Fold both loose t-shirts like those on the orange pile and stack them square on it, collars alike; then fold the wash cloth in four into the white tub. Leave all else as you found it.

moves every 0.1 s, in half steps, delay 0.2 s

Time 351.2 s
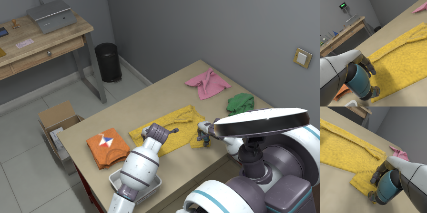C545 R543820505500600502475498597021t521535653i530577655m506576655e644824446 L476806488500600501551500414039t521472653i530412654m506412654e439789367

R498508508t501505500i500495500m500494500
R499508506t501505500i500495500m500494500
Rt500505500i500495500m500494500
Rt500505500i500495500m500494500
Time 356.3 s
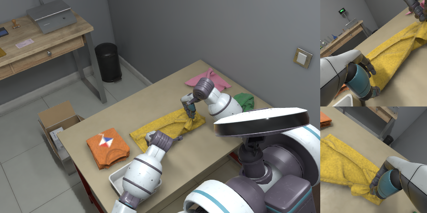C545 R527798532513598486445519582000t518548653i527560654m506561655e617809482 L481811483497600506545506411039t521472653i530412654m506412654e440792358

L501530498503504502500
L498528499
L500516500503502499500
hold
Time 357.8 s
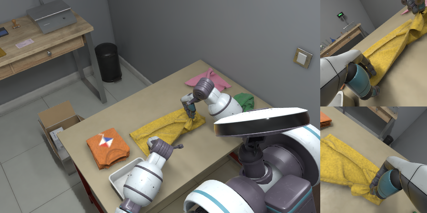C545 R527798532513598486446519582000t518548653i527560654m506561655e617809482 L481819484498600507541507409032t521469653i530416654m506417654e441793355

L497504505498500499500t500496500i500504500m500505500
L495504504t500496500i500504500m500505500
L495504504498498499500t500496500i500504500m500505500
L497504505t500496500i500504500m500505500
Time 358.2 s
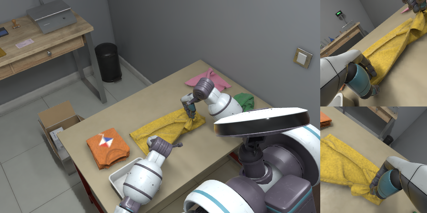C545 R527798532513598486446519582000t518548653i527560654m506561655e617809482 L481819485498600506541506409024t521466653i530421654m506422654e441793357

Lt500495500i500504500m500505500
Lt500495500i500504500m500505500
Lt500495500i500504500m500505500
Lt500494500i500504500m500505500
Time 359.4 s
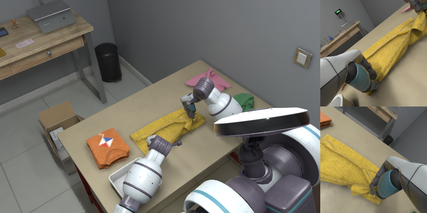C545 R527798532513598486446518582000t518548653i527560654m506561655e617809482 L480819485498600505542505409000t521454655i530435655m505438656e441793358

Lt501486496i499507498m501504498
L497502501498500499500t502479493i499512496m501507497
L497498501t503470488i499518492m501510495
L498492503497500498500t504467487i499520491m501511494
L498488503497498498500
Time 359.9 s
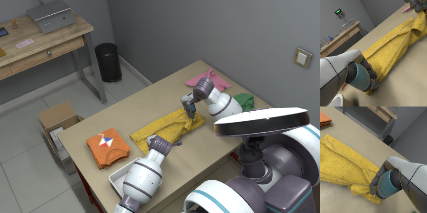C545 R527798532513598486446519582000t518548653i527560654m506561655e617809482 L480819485499600504542504409000t521454655i530436655m506438655e441793358

L497486505497498498500
L495488504495498497500
L494486506495498497500
L490484508494498499500
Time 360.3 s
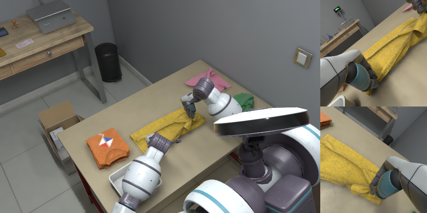C545 R527798532513598486446519582000t518548653i527560654m506561655e617809482 L480816486500600502543501410000t520453654i528436655m507437656e440792361

L489484510494498499500
L487484511495498497500
L486486512495498497500
L484486516493498496500e491484523
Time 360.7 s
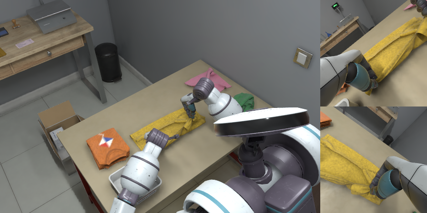C545 R527798532513598486446519582000t518548653i527560654m506561655e617809482 L478813487502600497544497410000t520453654i527436655m507437656e440790365

L483488518493498496500
L483490518493498496500
L481492517495498497500
L480492518495496497500
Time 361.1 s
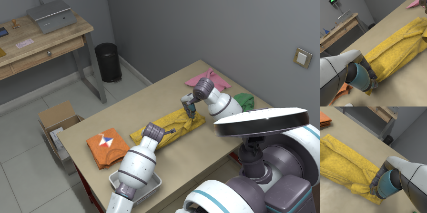C545 R527798532513598486446519582000t518548653i527560654m506561655e617809482 L475811490505600493545492411000t520453654i527436655m507437656e439787370

L479494520493496496500
L479496520493498496500
L486500512
L492500505
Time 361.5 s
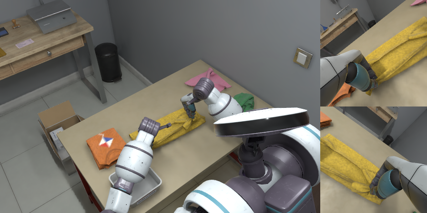C545 R527798532513598486446519582000t518548653i527560654m506561655e617809482 L471809494507599488547486413000t520453654i527436655m507437656e439785374

hold
hold
hold
hold
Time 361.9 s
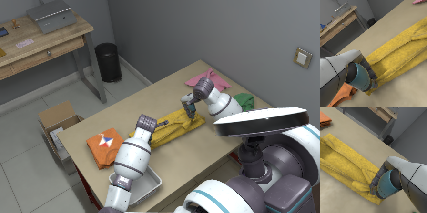C545 R527798532513598486446519582000t518548653i527560654m506561655e617809482 L469809495508599487547485413000t520453654i527436655m507437656e439785375

hold
hold
hold
hold
hold
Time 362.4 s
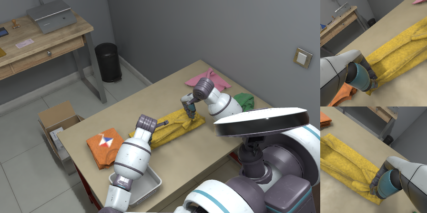C545 R527798532513598486446519582000t518548653i527560654m506561655e617809482 L469809495508599487547485413000t520453654i527436655m507437656e439785375

hold
hold
hold
hold
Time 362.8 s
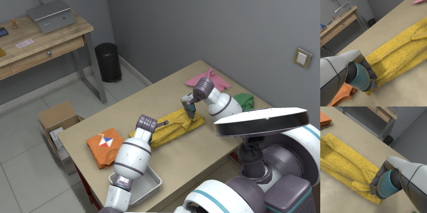C545 R527798532513598486446519582000t518548653i527560654m506561655e617809482 L469809495508599487547485413000t520453654i527436655m507437656e439785375

hold
hold
hold
hold
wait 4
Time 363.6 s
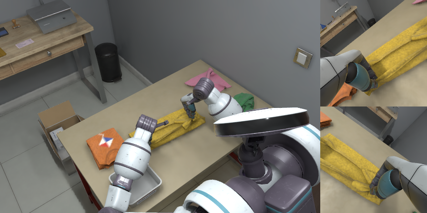C545 R527798532513598486446519582000t518548653i527560654m506561655e617809482 L469809495508599487547485413000t520453654i527436655m507437656e439785375

hold
hold
hold
hold
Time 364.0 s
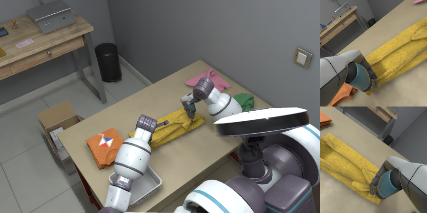C545 R527798532513598486446519582000t518548653i527560654m506561655e617809482 L469809495508599487547485413000t520453654i527436655m507437656e439785375

hold
hold
hold
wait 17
R495500509498496499500 L498500503498498499500
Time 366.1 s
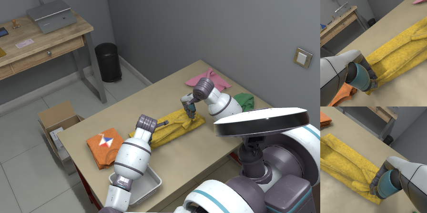C545 R527798532513598486446519582000t518548653i527560654m506561655e617809482 L469809495508599487547485413000t520453654i527436655m507437656e439785375

R490502517497494498500 L493502508497498498500
R486506524495492497500 L491504511495498497500
R482510527495490497500 L490504513495498497500
R480514530495490497500 L490506513495498497500
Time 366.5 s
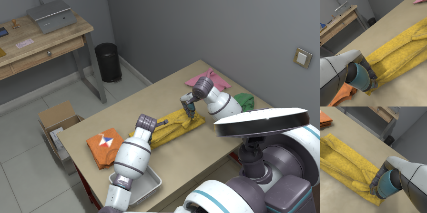C545 R526799535515598484443521579000t518548653i527560654m506561655e615808484 L468810496509598485548483414000t520453654i527436655m507437656e439784376

R481520528495490497500 L489508510495498497500
R483526529497488498500 L489512510495498497500
R485532526495488497500 L489512510495498497500
R487536522495488497500 L492514509492498498500
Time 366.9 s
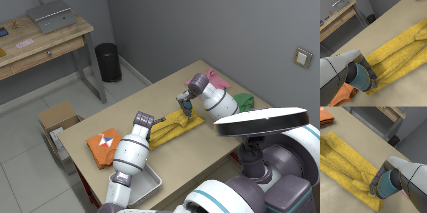C545 R522802541518597482437526574000t518548653i527560654m506560655e612805487 L466811499512598482549478415000t520453654i527436655m507437656e440784379

R487538518494488499500 L493516508492498498500
R490538513496488500500 L496516507495498497500
R494538510497490498500 L495514504497498498500
R497532505497492498500 L496512502497498498500
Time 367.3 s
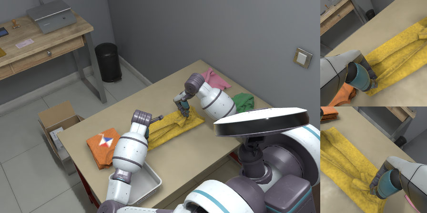C545 R520810544522595479432530567000t518548653i527560654m506560654e611804488 L465814500514596477549473417000t520453654i527436655m507437656e441784382

R498526503497494498500 L499510502497498498500
R499516502498496499500 L500506500
R500508500 L500502500
hold
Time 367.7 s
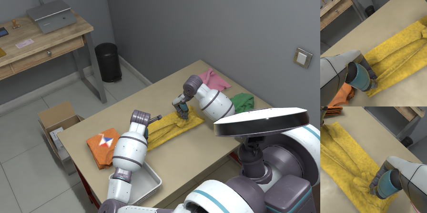C545 R519815545525594478429533563000t518548653i527560654m506560654e611805488 L465816501516596475550471418000t520453654i527436655m507437656e442784383

hold
hold
R500500500
hold
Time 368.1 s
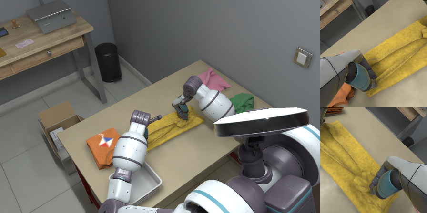C545 R519816545525595478429533563000t518548653i527560654m506560654e611805488 L465816501516596475550471418000t520453654i527436655m507437656e442784383

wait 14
R502500501504500505500i502485493 L500500500505500503500t505468487
R503498499510500511500t505520492i502490495m500498497 L501500498512500507500t504477491i502513495m499505496e493502480
R506496497514500515500t504500497i503509500m499512500 L503500495516500512500t503498497i503492501m499488500
R506494497515498518500t503483500i502525501m499526501 L502498497518500513500t502517499i502480500m499479499
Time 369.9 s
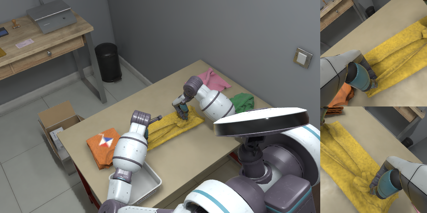C545 R519816545520596483428526564000t519549653i528561654m506560653e613806486 L465816501512597480551477417000t520452654i529435655m506436655e441784381

R501496503513496517500t503479502i501525501m500522502 L498500503517500510500t501522499i500476499m500473501
R492500509512496514500t501480502i500518500m500514500 L493498512516500509500t500522501i500481499m500483499
R486502515511494513500i500509500m500509500 L486500520514500508500t500510500i500491499
R483500520509494512500m500506500 L484502523512500507500
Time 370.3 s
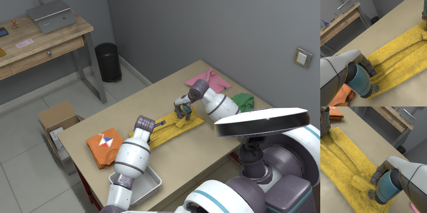C545 R519815546510599491424513564033t522531654i530585654m506583655e619809482 L464816502506599491552489415038t521471653i530413655m506411655e441786376

R482498522508494510500 L485500526510502506500
R480500523507494509500 L488498525507504504500
R478500522 L487498522505504503500
R476498521504496505500 L488498521503504502500t500499500
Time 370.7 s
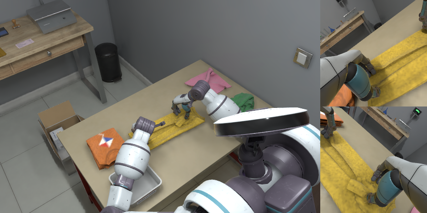C545 R514815552503600498421504561042t522527653i530589655m506589655e619809482 L460816508501600498551498414043t522474653i530410654m506410654e441786377

R481498517504494505500 L489498519503504502500
R488498512502494504500 L492496518502506501500t500495500i500502500m500501500
R498494508501492503500 L498494515502508501500t500492499i500504500m500502500
R502490504502490501500 L501488514502510501500e491486507
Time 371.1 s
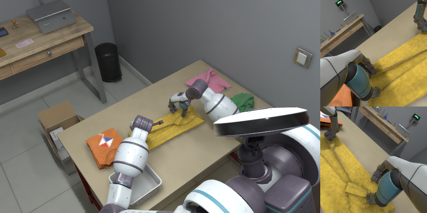C545 R511815555501600500419501558042t522527653i530589655m506589655e617808483 L458816512500600500548499412041t522473653i530411654m506410654e441786379

R505488503502490501500 L502488513502510501500m500502500
R507484504500490500500 L500484512500510500500t500499500m500502500
R509480505500490500500 L502480513501510498500t500501501
R511476509500490500500 L505474515501510498500t500502501
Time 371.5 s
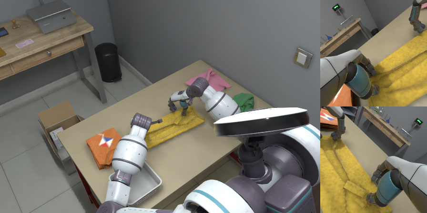C545 R512812555500600500415500552042t522527653i530589655m506589655e618807485 L459813514500600500542500409032t522466652i530414654m506413654e440783381

R516474509500490500500 L508474514500510500500t500506501i500498501m500498501
R517472510499490502500 L509474512500510500500t500506500i500497500m500497500
R516472509499490502500 L506472510500508500500t500505500i500497500m500497500
R516472509498492499500 L507472509500508500500
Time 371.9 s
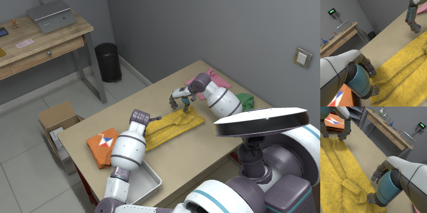C545 R514807557500600501411500546042t522527653i530589655m506589655e620804488 L460808517500600500535500406038t522471653i530413655m506412655e439780384

R514474508498494499500 L507476509500508500500
R512480507500496500500 L506482506
R507490504500496500500 L502490504
L502496501500502500500
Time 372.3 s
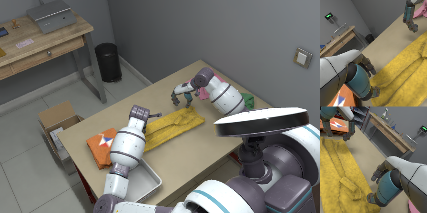C545 R517802559500600500409500541042t522527653i530589655m506589655e621801491 L461803519500600500530500405042t521473653i530411654m506410654e439778386

hold
hold
R511500493500496500500i500501500m500501500 L508496510500506500500t500502500i500499500m500499500
R526500487500490500500t500498500 L519494518500512500500
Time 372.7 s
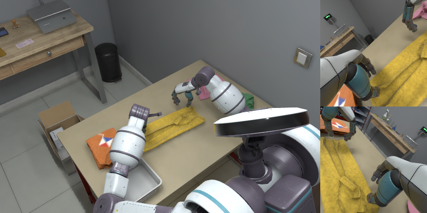C545 R518801559500600500409500541042t522527653i530589655m506589655e621800492 L462802519500600500529500404042t521473653i530411654m506410654e438778386

R538500483500484500500i500501500m500501500 L531492530500518500500i500499500
R544500480500480500500 L540494535501524498500e507486532
R549500476500476500500 L546492541501528498500
R553502473498474499500 L550492546500530500500
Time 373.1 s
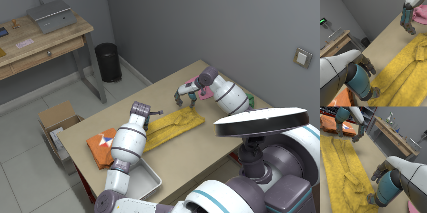C545 R524801556500600501405500531044t522525653i530590655m506590655e628800491 L467801524500600500517500401044t521475653i530410654m506410654e440776391

R550502474498474499500 L556494547502532501500
R545502478498474499500 L558496548502532501500
R537502480498472499500 L559498549501532498500
R532502482498472499500 L561498550501532498500
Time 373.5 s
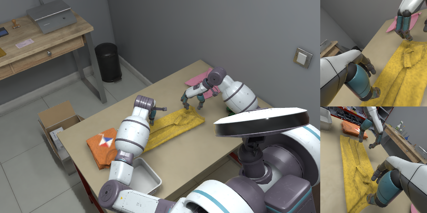C545 R535801550500600501401500510045t522525653i530590655m506590655e638799489 L480800535499600500492500400044t521475653i530410654m506410654e444773401

R525502485498472499500 L563500551501532498500
R519502488498474499500e505494503 L565498552503532499500e534480557
R512504488498478499500 L571502553500532500500
R507506488498480499500 L579506556500532500500
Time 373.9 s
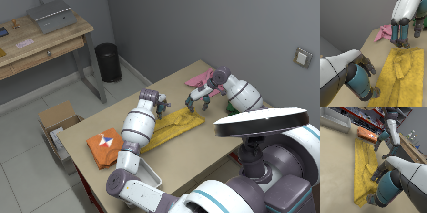C545 R540802547500600501400500493045t522525653i530590655m506590655e643798489 L492800544500600500471500404044t521475653i530410654m506410654e451770413

R504510489498480499500 L587510558501532498500
R503512490498480499500 L590514560503532499500
R501516491499480502500 L591516558502532501500e564468568
R500520493499482502500 L584520554502532501500e554444566
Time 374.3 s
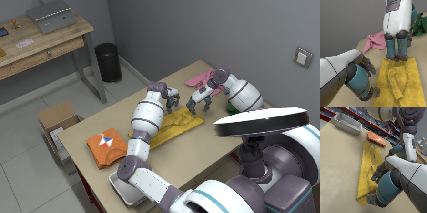C545 R541804544501600500402501478045t522525653i530590655m506590655e643797490 L509802556501600500450500414044t521475653i530410654m506410654e464766427

R501526494500482500500 L570524546503532499500e546438560
R500530496500482500500 L554530539503530499500e546450548
R499544497498488503500 L536546526505518496500e531474530
R500556500497494505500 L520558517506508494500e515492511
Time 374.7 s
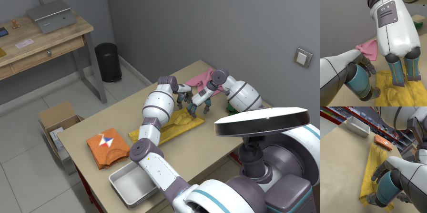C545 R541809543500600500406500465045t522525653i530590655m506590655e642797490 L525807565500600500431500428044t521475653i530410654m506409654e476755440

R502556501497498505500 L505556508e503498499
R500546500 L501546503504500498500e500500500
R502524501 L498526499e497500498
R501510498
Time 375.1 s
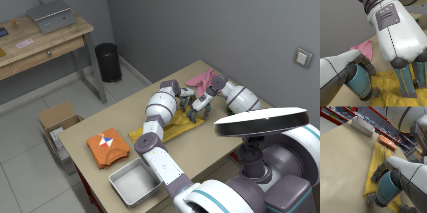C545 R541820543496600498407496463045t522525653i530590655m506590654e643801486 L528819568503600503428504431044t521475653i530410654m506409654e478753442

Rm500501500 L498504499
hold
Ri500501500
Rt500502500i500498500m500499500 Lt500499500i500501500m500501500
R494506499t500505500i500495500m500496500 L497504498t500496500i500505500m500505500
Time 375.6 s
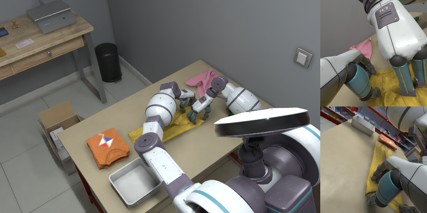C545 R541820543496600499407496463045t522525653i530590655m506590654e643801485 L528819568503600503428504430044t521474653i530410654m506409654e478753442

R490504497 L493504496e486494496
R489504496t500505500i500495500m500496500 L492504493t500496500i500505500m500505500e483488497
R489506496t500504500i500495500m500496501 L494504494t500497500i500505500m500505500e484488495
R489506496t500504500i500496500m500496501 L493502496t500497500m500505500
R490506497t500504500i500496500m500496501 L493504496i500505500m500505500
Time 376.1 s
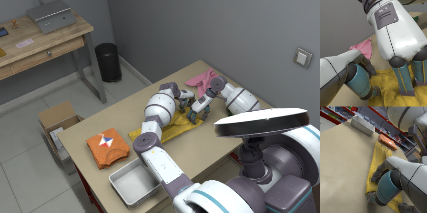C545 R539820542496600499407496463033t522531653i529583654m506584654e642801486 L527819566503600503428504430033t521469653i530416655m506416654e475751441

R490506497t500505500i500496500m500496500 L493504496t500498501i500505500m500505500
R489504496t500505500i500496501m500496501 L493502496t500498501i500505500m500505500
R490504497t500505500i500497501m500496501 L493502496t500498501i500505500m500505500
R492506498t500505500i500496501m500496501 L495504497t500497500i500505500m500505500
